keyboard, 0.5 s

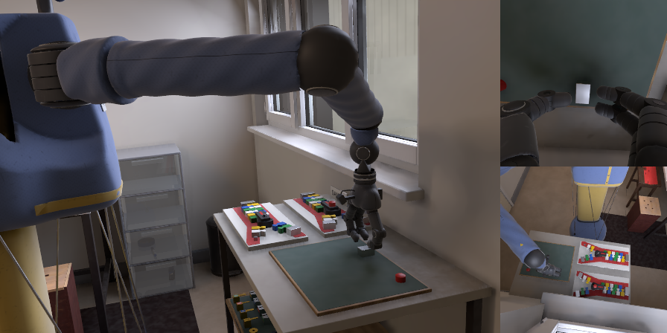R 288 493 1151, 0 100 0, -26 0 97, 38, tips 0 -30 159, 15 30 160, -15 30 160. Camera 537, -2 21 98, 100 7 0

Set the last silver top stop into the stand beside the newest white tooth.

> f11 x15 thumb 0 3 0 index 0 -7 0 middle 0 -7 0
